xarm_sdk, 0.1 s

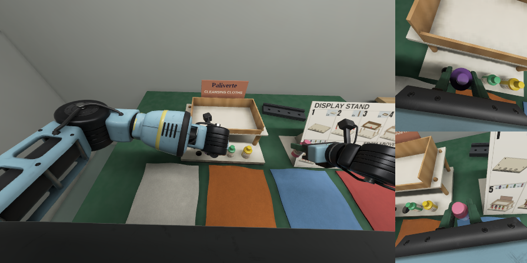R 461 -371 971, 73 9 -68, 12 -99 0, 27. L 501 -41 924, 57 -1 -82, -2 -100 -1, 42. Base. Camera 161 2 1372, 67 1 -74, 2 -100 0
right.set_servo_cartesian([460.7, -371.4, 971.3, 179.6, -47.0, 7.2])
right.set_gripper_position(208)
left.set_servo_cartesian([500.5, -41.4, 923.8, -179.4, -35.1, -1.5])
left.set_gripper_position(325)
base.move(0.0, 0.0, 0.0)

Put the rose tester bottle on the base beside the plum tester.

right.set_servo_cartesian([462.1, -332.8, 965.3, 179.6, -47.0, 15.2])
right.set_gripper_position(101)
left.set_servo_cartesian([508.6, -54.3, 915.0, -179.4, -35.3, -2.5])
left.set_gripper_position(216)
base.move(0.0, -0.2, 0.0)
